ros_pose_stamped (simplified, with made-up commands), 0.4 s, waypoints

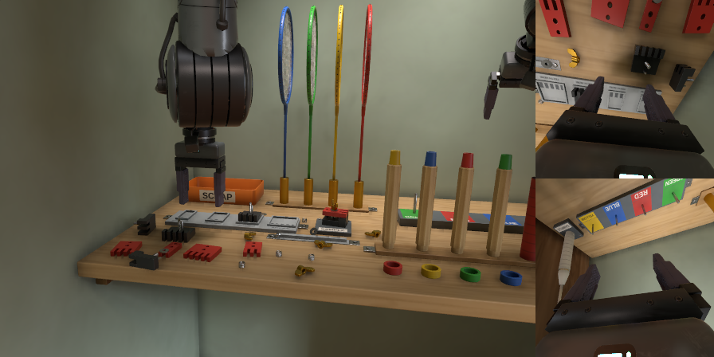R 460 -256 268, 57 -8 -82, 16 99 2, 94. L 362 377 77, 0 0 -100, 2 100 0, 70. Base. Camera -450 80 318, 96 18 -22, 19 -98 1
right_pose: {position: {x: 0.4604, y: -0.2557, z: 0.2678}, orientation: {x: 0.079, y: 0.950, z: -0.016, w: 0.301}}
right_gripper: {position: 0.0940}
left_pose: {position: {x: 0.3617, y: 0.3766, z: 0.0769}, orientation: {x: 0.008, y: 1.000, z: 0.001, w: 0.001}}
left_gripper: {position: 0.0697}
base: {forward: 0.0000, left: 0.0000, turn_left: 0.000}

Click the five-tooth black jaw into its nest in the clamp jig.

left_pose: {position: {x: 0.3278, y: 0.4141, z: 0.0726}, orientation: {x: -0.011, y: 1.000, z: 0.000, w: 0.001}}
base: {forward: 0.0001, left: 0.0000, turn_left: 0.000}
